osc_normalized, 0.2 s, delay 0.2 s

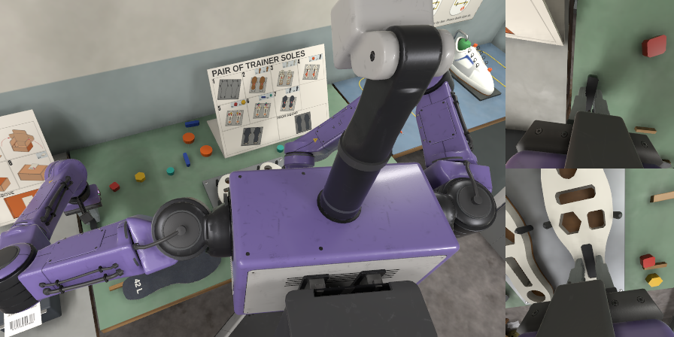R 345 -28 47, -1 1 -100, 31 -95 -1, 24. L 337 555 21, 1 0 -100, 26 -96 0, 17. Base. Camera -231 190 968, 60 -10 -79, -10 -99 5

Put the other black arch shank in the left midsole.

[0.006, -0.018, 0.194, -0.001, 0.001, -0.042, 0.49, -0.003, -0.052, 0.178, 0.000, 0.000, 0.000, 0.99, 0.000, 0.000, 0.000]
